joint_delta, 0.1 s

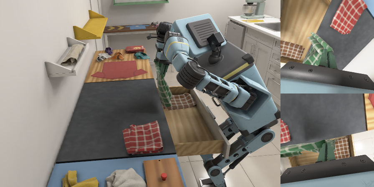R joints 153 53 -78 114 109 -109 65, 441 -249 1087, 24 -1 -97, 0 -100 1, 4. L joints 152 15 -78 98 -73 103 13, 443 12 1089, 24 -1 -97, 93 29 23, 4. Torso joints 304. Base. Camera 629 1204 1600, -4 -88 -46, -100 7 -4

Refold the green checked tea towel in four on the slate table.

R501498498498497495500497 L507499490499506496601501
